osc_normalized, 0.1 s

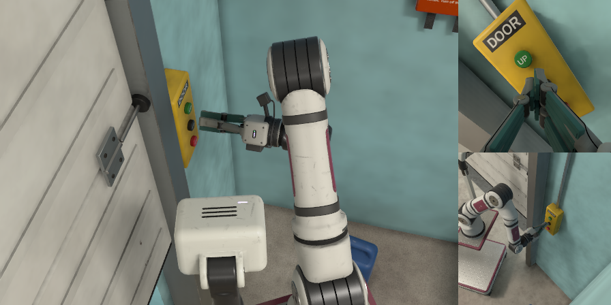R 779 100 1031, 51 86 -1, 68 -41 -60, 0. Camera -103 233 2077, 59 -12 -80, -28 -96 -6

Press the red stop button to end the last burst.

[-0.003, 0.003, -0.115, 0.000, 0.000, 0.000, 1.00]
